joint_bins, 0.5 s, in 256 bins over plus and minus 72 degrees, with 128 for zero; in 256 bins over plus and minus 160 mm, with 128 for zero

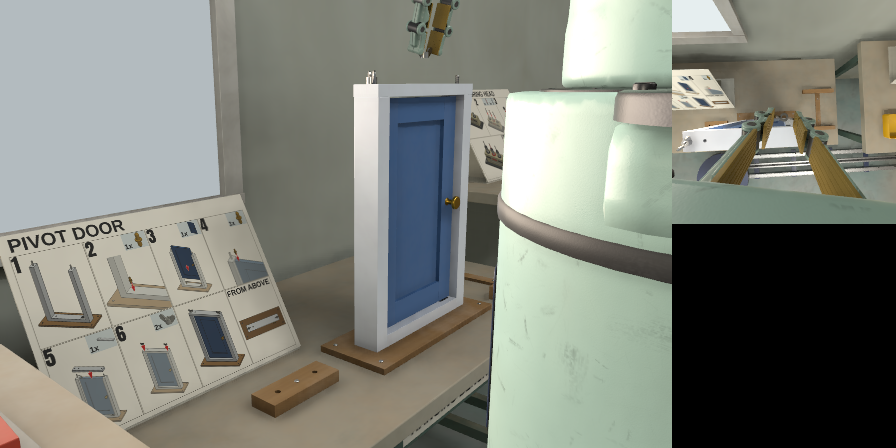R joints 50 32 102 17 36 -53, 606 -588 541, 26 -4 -96, -17 -99 -1, 39. Torso joints 222. Base. Camera -28 397 455, 64 -73 -23, -75 -66 -1

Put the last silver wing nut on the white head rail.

134 129 132 128 122 137 42 128 128 128 128
